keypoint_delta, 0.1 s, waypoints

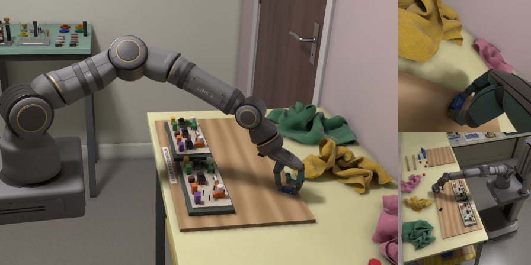R 244 654 1089, 0 100 1, 95 0 -32, 13, tips 12 22 104, 12 57 105, 6 37 59. Base. Camera 676, 2 43 90, 100 -4 0

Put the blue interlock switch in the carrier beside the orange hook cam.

R500498501512500493488500502t501510497i501489497m500500495 B500500500
